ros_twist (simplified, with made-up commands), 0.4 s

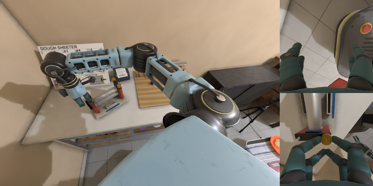R 488 -38 948, -1 1 -100, -99 10 1, 18, tips 18 -17 130, 19 18 130, -19 3 130, -19 -7 130. L 93 290 373, 0 0 -100, 0 -100 0, 112, tips 19 66 131, 19 -66 131, -19 -66 131, -19 66 131. Base. Head -44 52. Camera 107 -52 1355, 44 -44 -78, -70 -72 0

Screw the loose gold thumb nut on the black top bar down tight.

right_twist: {linear: {x: 0.000, y: 0.000, z: 0.000}, angular: {x: 0.00, y: 0.00, z: 0.00}}
right_gripper: {position: 0.024}
right_thumb: {thumb_x: -0.003, thumb_y: -0.063, thumb_z: 0.026}
right_index: {index_x: 0.003, index_y: 0.096, index_z: 0.050}
right_middle: {middle_x: 0.000, middle_y: 0.088, middle_z: 0.061}
right_ring: {ring_x: 0.000, ring_y: -0.089, ring_z: 0.056}
left_twist: {linear: {x: 0.000, y: 0.000, z: 0.000}, angular: {x: 0.00, y: 0.00, z: 0.00}}
left_gripper: {position: 0.112}
left_thumb: {thumb_x: 0.000, thumb_y: 0.000, thumb_z: 0.000}
left_index: {index_x: 0.000, index_y: 0.000, index_z: 0.000}
left_middle: {middle_x: 0.000, middle_y: 0.000, middle_z: 0.000}
left_ring: {ring_x: 0.000, ring_y: 0.000, ring_z: 0.000}
cmd_vel: {linear: {x: 0.000, y: 0.000}, angular: {z: 0.000}}
head: {pan: 0.00, tilt: 0.00}
